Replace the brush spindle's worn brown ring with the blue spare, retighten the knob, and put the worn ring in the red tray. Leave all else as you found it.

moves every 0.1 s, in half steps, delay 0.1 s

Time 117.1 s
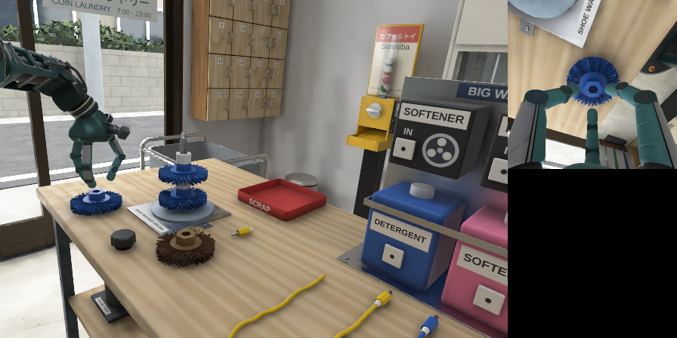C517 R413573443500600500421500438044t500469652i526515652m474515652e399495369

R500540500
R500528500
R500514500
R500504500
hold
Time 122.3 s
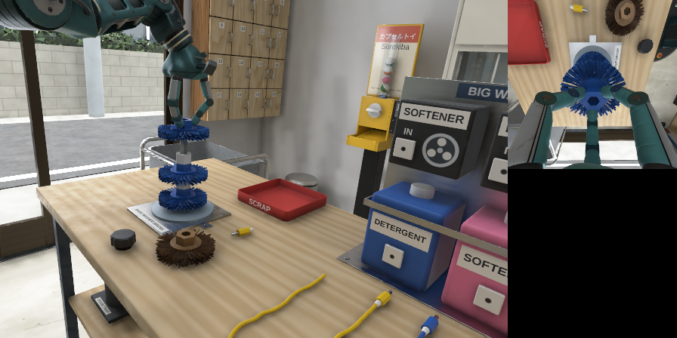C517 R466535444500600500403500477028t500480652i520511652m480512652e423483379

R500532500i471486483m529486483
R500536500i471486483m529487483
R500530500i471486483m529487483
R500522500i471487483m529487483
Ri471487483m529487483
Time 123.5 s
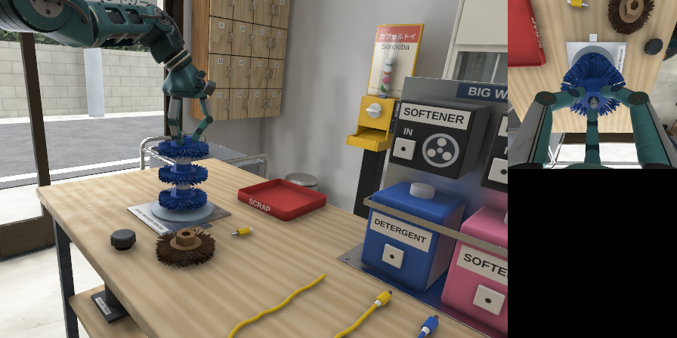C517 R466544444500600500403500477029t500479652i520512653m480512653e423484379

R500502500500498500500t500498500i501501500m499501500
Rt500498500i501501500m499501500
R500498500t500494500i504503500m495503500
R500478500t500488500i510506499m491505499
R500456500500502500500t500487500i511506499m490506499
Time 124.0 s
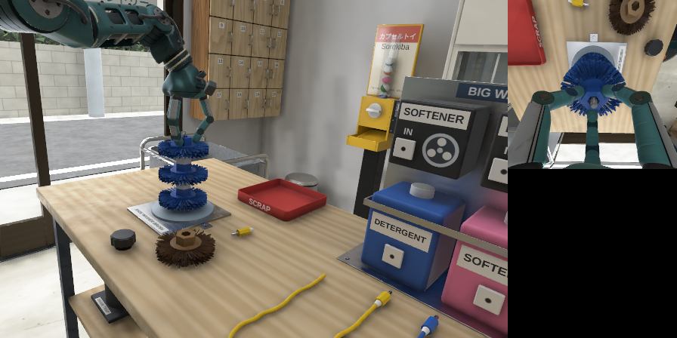C517 R466544444500600500403500475036t500475652i523513653m477513653e423484378

R495436494498500501500i508504500m493504500
R488426481497496504500t500495500
R477450451497486508500
R466484425496478511500
R459504411496474513500
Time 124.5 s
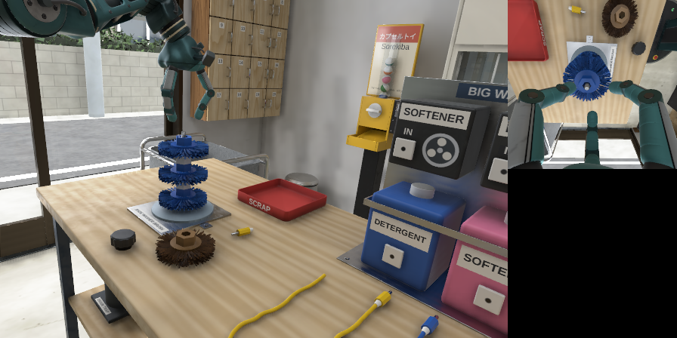C517 R463529439497600499404497471059t500462652i533519653m467519653e422487375

R458512409494474514500
R459522411493474513500
R460534417493474513500
R464550424492476511500
R468564433492480511500
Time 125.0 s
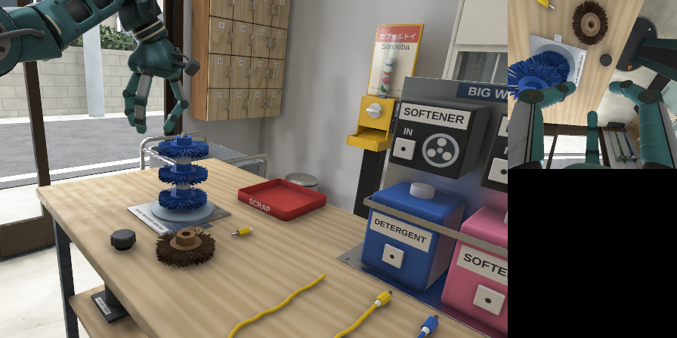C517 R452533415487599493415485450060t500462652i533519653m467519653e416500356

R475578446493484508500
R482586460496488506500
R489592474497492504500
R493592486
R497582495
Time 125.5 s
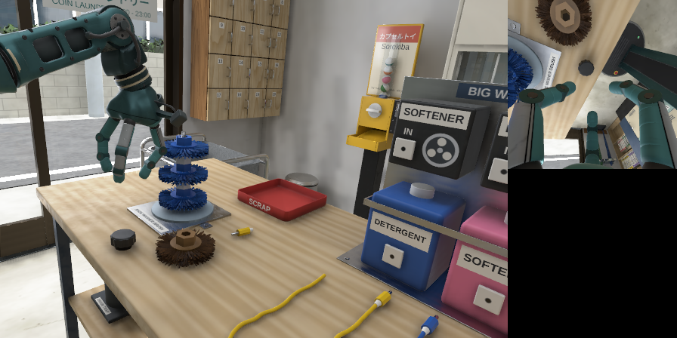C517 R446554401482597486424477439060t500462652i533519653m467519653e410505342

R500566500500500500500
R500546500
R500530500
R500516500
hold
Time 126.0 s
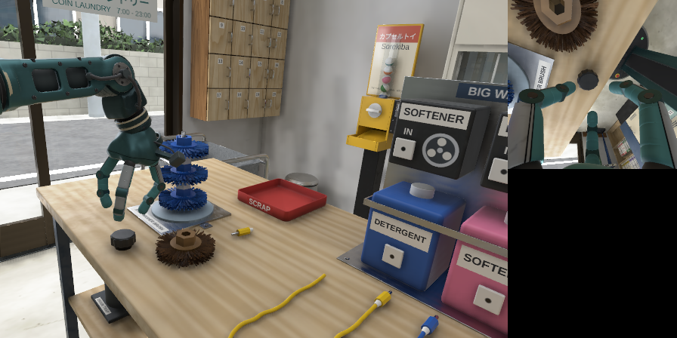C517 R445571400482597485424476439060t500462652i533519653m467519653e409506341

hold
hold
hold
R499522498t500501500i497499499m503498499
R499542498t500505499i492495498m508495498
R497548499t500501500i497499500m503499500
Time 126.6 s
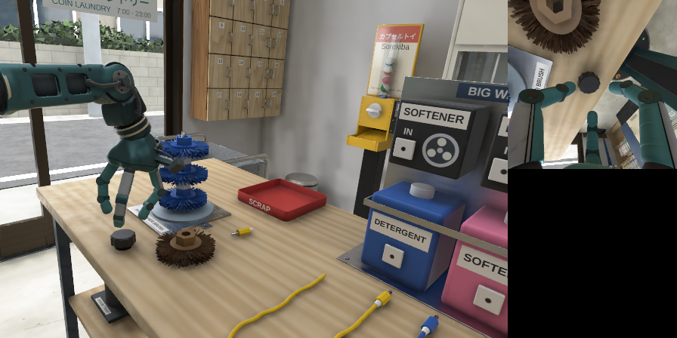C517 R445575400482597485424476439058t500462652i532519652m469518652e409506341

R498546501i501501501m498501501
R500538500
R500528500
R500516500
hold
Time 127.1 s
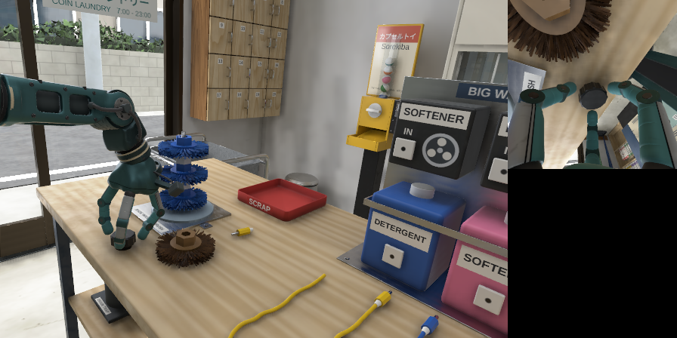C517 R445585400482597485424476439057t500463652i531518653m469518653e410505343

hold
hold
Rt500504501i495497500m505497500
hold
Rt500505500i495497500m505497500
Rt500506500i495497500m505497500
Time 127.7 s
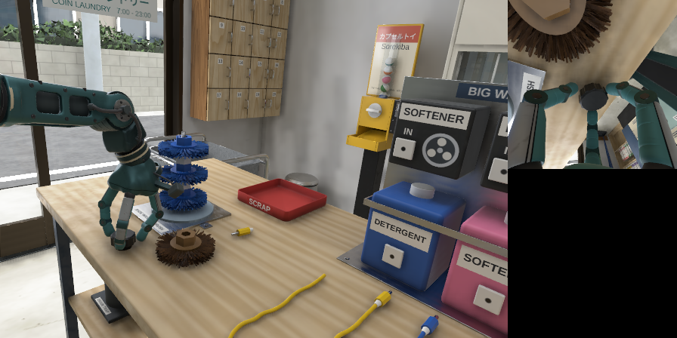C517 R445585400482597485424477439049t500466653i528516653m472516653e411505343

Rt500506500i495497500m505497500
Rt500506500i499499500m501499500
Rt500508497i489494496m511494496
Rt500515493i479488489m521488489
Rt500522489i471483483m529483483
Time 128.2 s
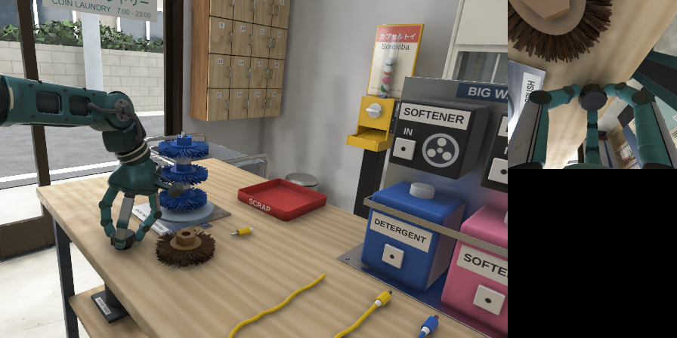C517 R445585400482597485424477439042t500471653i526515653m474515653e410505343

Rt500521490i472484484m528484484
R500486500t500520491i473485485
R500464500502500499500
R500438500
R500412500502500499500
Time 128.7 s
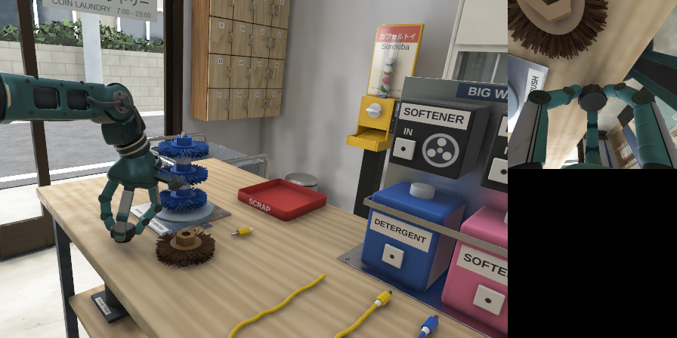C517 R445580400482597486424477439040t500472652i524514652m475514652e410505342

R500398500501500497500
R500394500501500497500
R503392505502498499500
R507394514502498499500
R515400530501496497500
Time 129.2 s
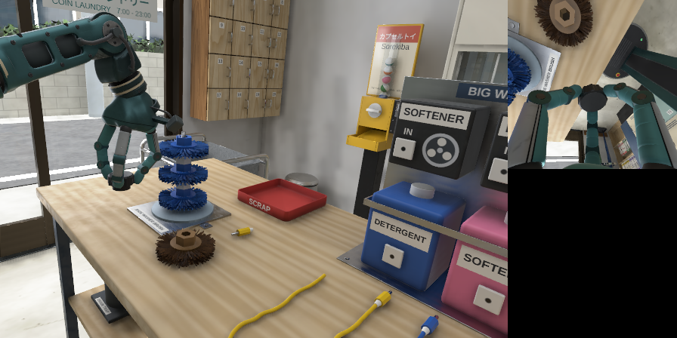C517 R445552401485598488424481438040t500472652i524514652m475514652e408506340

R521408545499494498500i473486485m528485484
R529420562500494500500i473486485m528485484
R536438576500492500500i473486486m528485485
R542456587500490500500i473486486m528485485
R544470592500490500500i473486486m528485485
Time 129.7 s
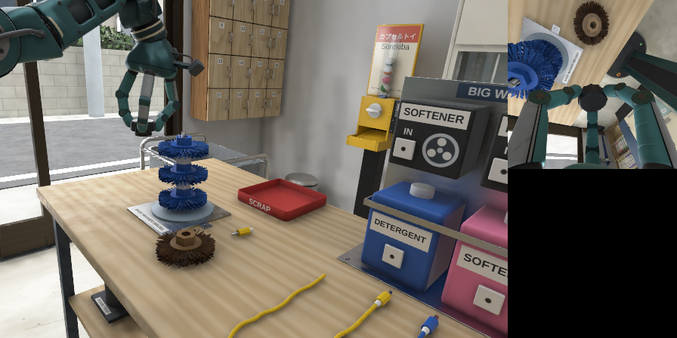C517 R453531417487598488428482433040t500472652i524514652m475514652e417499357

R545478594502490499500i473486486m528485485
R545486594502488499500i473486486m528485485
R540500583502490499500i473486486m528485485
R530522563502494499500i473486486m528485485
R519534537502496499500i473487486m528485485
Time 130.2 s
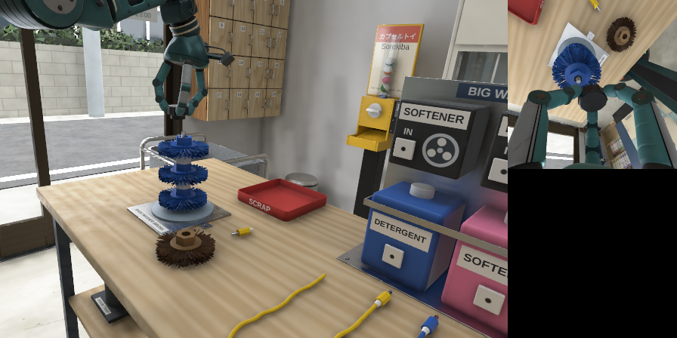C517 R464527440488598486435482427040t500472652i524514652m475514652e428483377

R508534516i472487486m529485485
R502524504i472487486m529485485
R499512498i472487486m529485485
R499504498502500499500i472487486m529485484
Ri472487486m529485484
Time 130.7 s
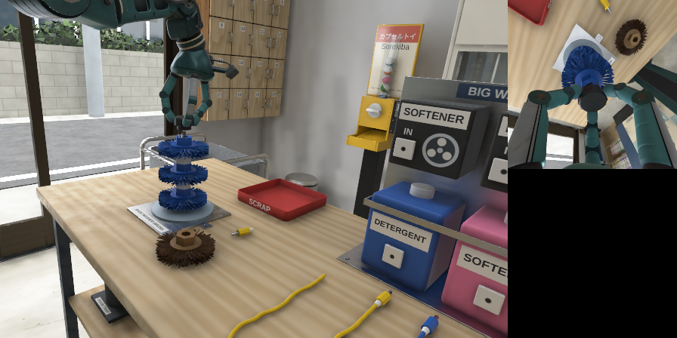C517 R466534444488598487435482426040t500472652i524514652m475514652e430479381

Ri472487486m529485484
Ri472487486m529485484
Ri472487486m529486484
R499504498i472487486m529486484
R498510496i472487486m529486484
R498514496i472487486m529486484
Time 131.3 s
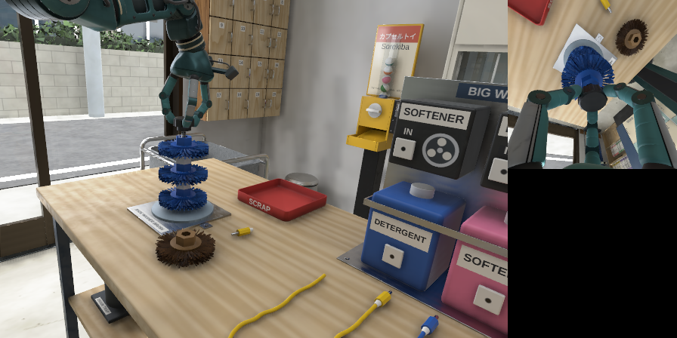C517 R466534444488598487435483426040t500472652i524514652m475514652e430479380

R499514498i472488486m529486484
R500512500500508500500i472488486m529486484
R500506500500522500500i472488486m529486484
R499502498500534500500i472488486m528486485
R500496500500538500500i472488486m528486485
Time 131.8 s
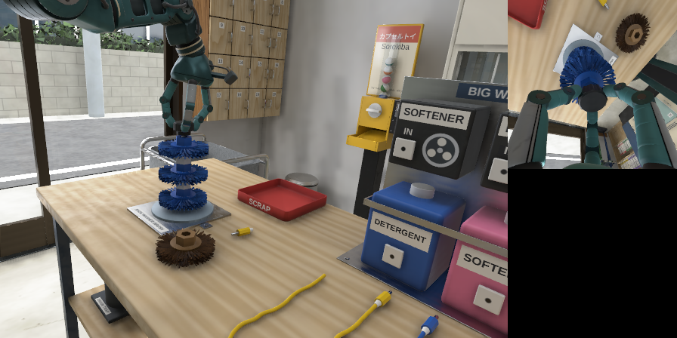C517 R466536443487599489428483433040t500472652i524514652m475514652e429480380

R500494500500530500500i472488486m529486485
Ri472488486m529486484
Ri472488486m529486484
Ri472488486m529486484
Ri472488486m529486485
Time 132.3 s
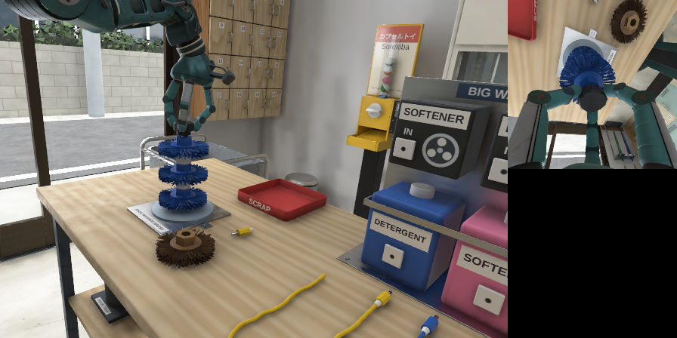C517 R466536443485598491418483446040t500472652i524514652m475514652e429479381

R500496500498516501500t500524489i468486482m533484481
R502498499498546505500t500525488i467485481m534483479
R501500497499576507500i466485481m534483479
R501500497497596508500i466485481m534483479
R499500498499606507500i466485481m534483479
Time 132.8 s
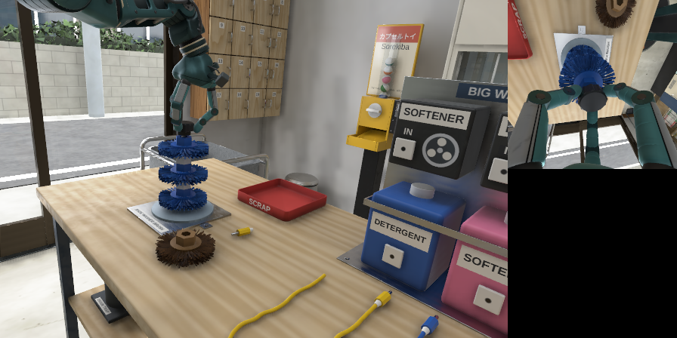C517 R466536443479598497404479483039t500472652i524514652m475514652e430477383

R498498496500612504500i466485481m534483479
R496498497499612503500i466485480m534483479
R497498499498612501500i466485481m535483479
R497498499500612500500i466485481m535483479
R497498499501612502500i466485481m535483479
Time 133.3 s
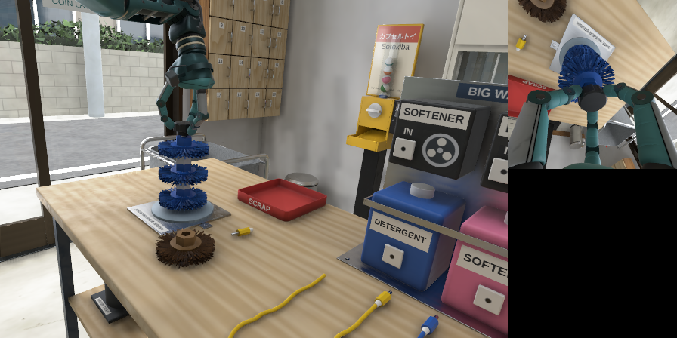C517 R466537443486597518437477575039t500472652i524514652m476514652e432470387

R498498501501612502500i466485481m535483479
R497500504501612502500i466485481m535483479
R497498504503612501500i466485481m535483479
R499498503503612501500i466486481m535483479
R500500504503612501500i466486481m535483479
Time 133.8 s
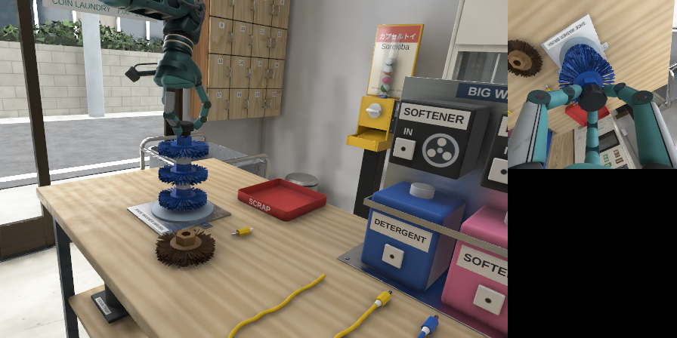C517 R465537443509597521533477592039t500472652i524514652m475514652e435464390

R500500504503612501500i466486480m535483478
R500498504504612500500i466486481m535483479
R503500505504612500500i466486480m535483478
R503500505504614500500i466486480m535483478
R503498505502614499500i466486481m535483479
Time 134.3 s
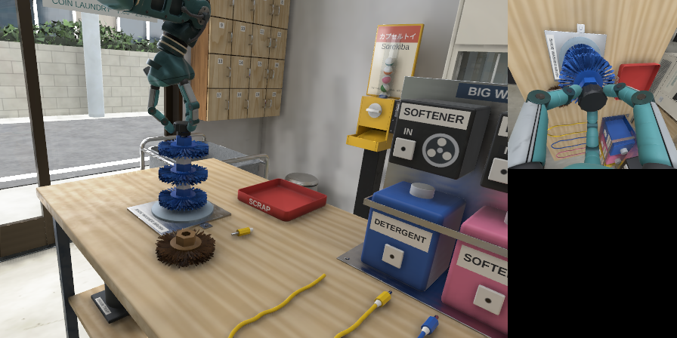C517 R465537443523597503596477517039t500472652i524514652m475514652e436466388

R504498504502612499500t500524489i466486481m535483478
R504500504504612498500i466486481m535483478
R506498504504612498500i466486481m535483478
R506498504501612497500i466486481m536483478
R506500504501612497500i466486481m535483478
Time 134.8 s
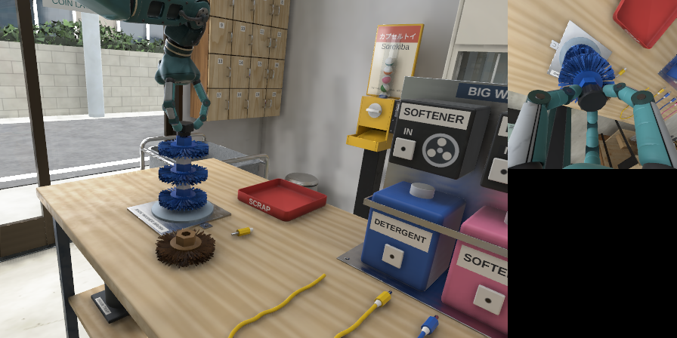C517 R465537444516597483570477432039t500472652i524514652m475514652e435472384

R505500502501612497500i466486481m536483478
R505498502501602497500i466486481m535484479
R505498502499588498500i466486481m535483479
R504498503500560500500i466486481m535484479
R504498503500528500500i466486480m535483478
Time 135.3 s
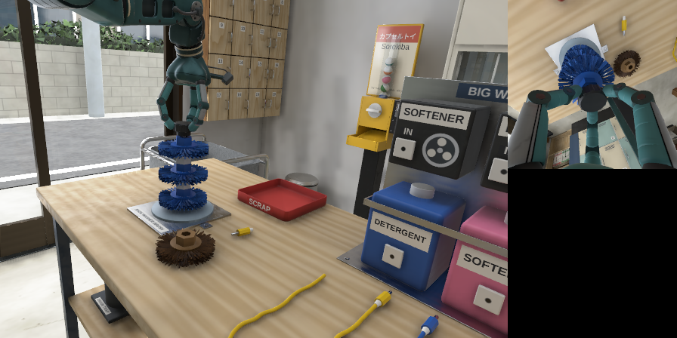C517 R466537444494597478478477405039t500473651i524514652m475514652e433475383

Ri466486480m536483477
Ri466486480m535483478
Ri466486480m535483478
R501498502t500512495i481493492m519491491
Rt500499500i499500500m501500500
Ri501500500m499500500
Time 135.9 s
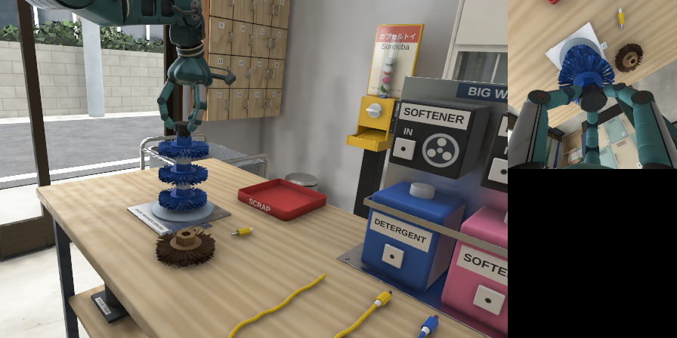C517 R466537444493597479471477407040t500472651i524514652m475514652e432476382

R501500502498496501500t500499500i501501500m499500500
R499500503498482501500t500498500i501501500m500500499
R498500501500456500500t500497500i502501500m499500500
R497500499500430500500t500495500i504502499m497502499
R496500497498408501500i504502500
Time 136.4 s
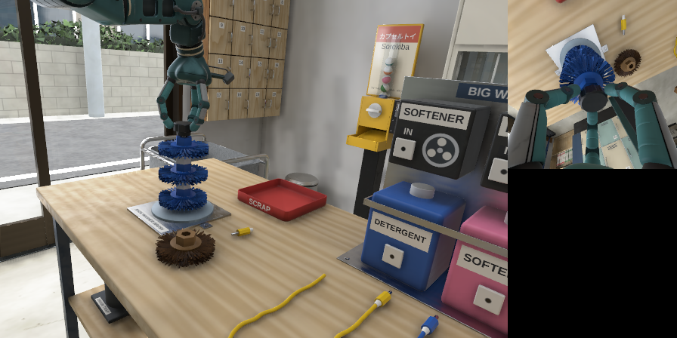C517 R466536444497597477486477404047t500469652i527515653m471517653e433475383

R495498498500396500500t500497501
R496500497500394500500m499500500
R498500496500394500500
R499500498500392500500
R499500498500392500500
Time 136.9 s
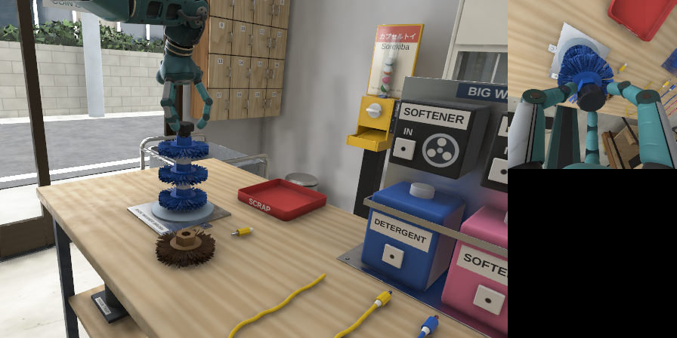C517 R466536444517597484569476432054t500465653i530517652m469518652e435472384

R499500498498394501500
R501500497498394501500
R500500496500392500500
R500500496500392500500
R499498498500394500500
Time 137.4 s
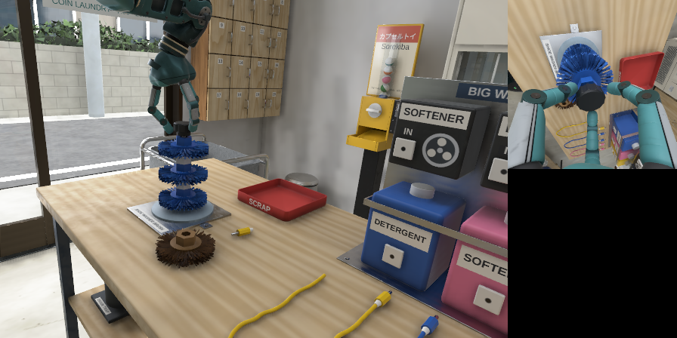C517 R466537444523597506594476523054t500465653i530518652m469518652e436466388

R500498500498394501500
R502500499498394501500
R503498501500392500500
R502500499500392500500
R502500499500392500500
